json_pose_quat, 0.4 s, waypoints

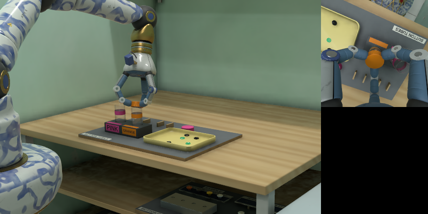R 537 89 86, -29 -17 -94, -2 99 -17, 29, tips 0 -22 132, 20 11 131, -20 11 131. Base. Camera -382 -1025 406, 65 72 -22, 74 -67 -3
{"arm": {"position": [0.537, 0.089, 0.086], "rotation": [0.147, 0.000, -0.985, 0.087], "gripper": 0.029, "thumb": [0.000, -0.022, 0.132], "index": [0.020, 0.011, 0.131], "middle": [-0.020, 0.011, 0.131]}, "base": [0.000, 0.000, 0.000]}

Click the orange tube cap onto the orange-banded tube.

{"arm": {"position": [0.532, 0.087, 0.083], "rotation": [0.097, 0.000, -0.994, 0.055], "gripper": 0.014, "thumb": [0.000, -0.005, 0.120], "index": [-0.004, -0.002, 0.112], "middle": [0.004, -0.002, 0.112]}}
